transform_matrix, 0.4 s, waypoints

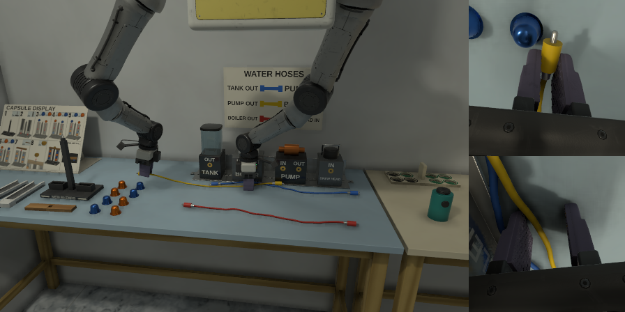R 347 59 12, 0 0 -100, -100 -9 0, 35. L 320 455 59, 0 19 -98, 100 -1 0, 15. Base. Camera -822 -46 549, 93 13 -34, 13 -99 -1
right matrix: 0.091 -0.996 -0.003 0.347 -0.996 -0.091 0.000 0.059 0.000 0.002 -1.000 0.012; gripper: 0.035
left matrix: 0.006 1.000 0.003 0.320 0.982 -0.007 0.186 0.455 0.186 0.002 -0.982 0.059; gripper: 0.015
base: 0.000 0.000 0.000

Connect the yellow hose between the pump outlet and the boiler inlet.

right matrix: 0.091 -0.996 -0.004 0.347 -0.996 -0.091 0.000 0.059 -0.001 0.004 -1.000 0.011; gripper: 0.000
left gripper: 0.000
